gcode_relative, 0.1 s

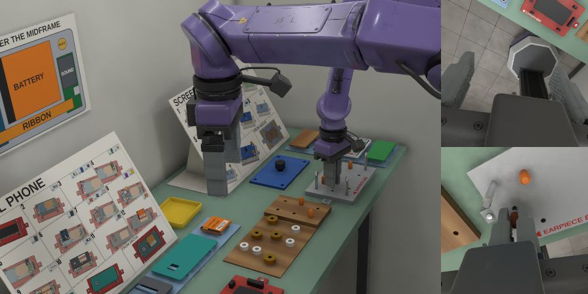R 384 -336 46, 0 0 -100, -55 -84 0, 11. L 518 277 394, 0 0 -100, 0 -100 0, 94. Base. Camera 328 1031 803, 22 -88 -43, -97 -21 -7

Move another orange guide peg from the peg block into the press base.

T1 G91 G1 X0.5 Y0.3 Z-3.8 A0.0 B0.0 C0.0 S0.0
